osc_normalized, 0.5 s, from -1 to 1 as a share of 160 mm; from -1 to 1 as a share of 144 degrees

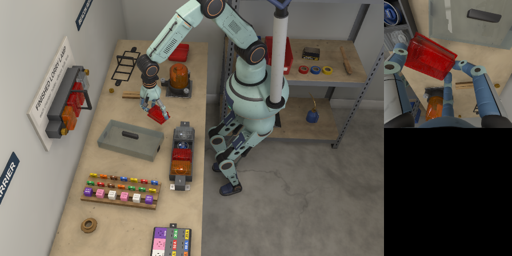R 473 135 157, 1 -1 -100, 62 -78 2, 65, tips 0 -88 143, 14 9 147, -15 9 147. Base. Camera 539 1276 1323, -14 -64 -76, -98 22 0

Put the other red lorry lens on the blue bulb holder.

[-0.310, 0.572, -0.118, 0.001, 0.002, 0.217, 0.29, 0.000, 0.000, 0.000, 0.000, 0.000, 0.000, 0.000, 0.000, 0.000, 0.000, 0.000, 0.000]
